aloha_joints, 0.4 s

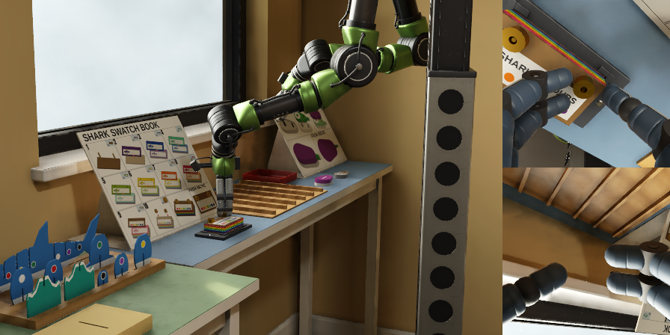R joints -37 -28 122 -51 -79 -62, 382 -132 1002, 50 15 -85, -39 92 -7, 27, tips 0 -22 129, 12 21 130, -12 22 130. L joints 17 0 72 41 -76 79, 438 255 812, -1 0 -100, 29 -96 -1, 24, tips 0 21 145, 12 -19 147, -12 -20 147. Torso joints 811. Base. Camera -15 2164 1270, 19 -97 -18, -98 -20 0
[0.290, 0.005, 1.251, 0.717, -1.332, 1.373, 0.19, 0.000, 0.021, 0.145, 0.012, -0.019, 0.147, -0.012, -0.020, 0.147, -0.638, -0.492, 2.124, -0.883, -1.375, -1.087, 0.21, 0.000, -0.022, 0.129, 0.012, 0.021, 0.130, -0.012, 0.022, 0.130, 0.811, 0.000, 0.000, 0.000]

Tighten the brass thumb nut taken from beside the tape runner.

[0.223, -0.126, 1.380, 0.616, -0.782, 2.118, 0.19, 0.000, 0.021, 0.146, 0.012, -0.020, 0.147, -0.012, -0.020, 0.147, -0.637, -0.491, 2.123, -0.883, -1.375, -1.087, 0.22, 0.000, -0.023, 0.129, 0.012, 0.022, 0.130, -0.012, 0.022, 0.130, 0.811, 0.000, 0.000, 0.000]
